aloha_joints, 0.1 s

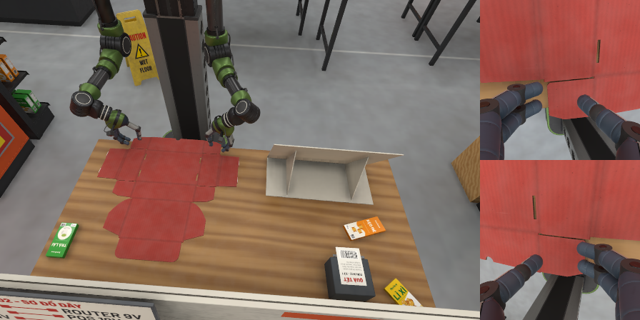R joints 5 -7 96 57 -98 81, 402 -112 52, 0 31 -95, 11 -94 -31, 39, tips 0 -29 146, 12 28 147, -12 28 147. L joints 25 -4 95 49 -112 67, 404 256 51, 5 -22 -97, -12 -97 21, 40, tips 0 29 145, 12 -28 147, -12 -28 147. Torso joints 724. Base. Camera 1161 383 955, -61 -2 -80, -7 100 2
[0.444, -0.072, 1.651, 0.854, -1.959, 1.163, 0.31, 0.000, 0.029, 0.145, 0.012, -0.028, 0.147, -0.012, -0.028, 0.147, 0.084, -0.131, 1.678, 1.003, -1.704, 1.417, 0.31, 0.000, -0.029, 0.146, 0.012, 0.028, 0.147, -0.012, 0.028, 0.147, 0.724, 0.000, 0.000, 0.000]

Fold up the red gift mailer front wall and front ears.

[0.490, -0.130, 1.718, 0.901, -1.942, 1.245, 0.32, 0.000, 0.029, 0.145, 0.012, -0.028, 0.147, -0.012, -0.028, 0.147, 0.141, -0.186, 1.737, 1.039, -1.690, 1.476, 0.32, 0.000, -0.029, 0.146, 0.012, 0.028, 0.147, -0.012, 0.028, 0.147, 0.724, 0.000, 0.000, 0.000]
